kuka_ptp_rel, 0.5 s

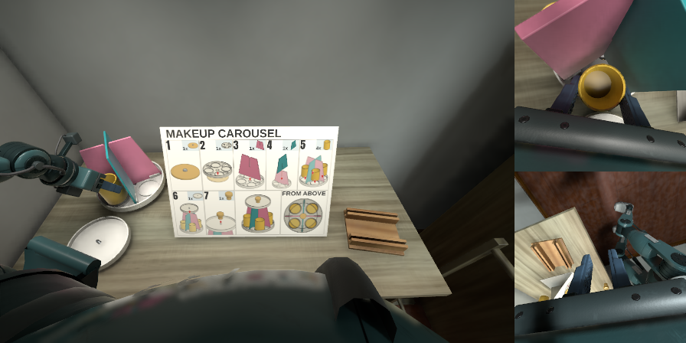R joints 103 93 -101 119 -75 90 -79, 317 -377 241, -7 25 -97, -97 -25 0, 25. L joints 94 107 -121 105 -101 39 4, 332 550 91, 42 1 -91, 4 -100 1, 56. Torso joints 456. Base. Head 19 48. Camera 104 26 582, 63 22 -74, 33 -95 0

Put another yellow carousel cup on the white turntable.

R: PTP_REL {A1 -0.01, A2 -0.09, A3 -0.01, A4 -0.05, A5 0.00, A6 -0.01, A7 0.04}
L: PTP_REL {A1 -0.64, A2 -1.75, A3 -1.86, A4 -1.32, A5 -0.32, A6 -2.58, A7 0.95}
L: GRIP(53.1)
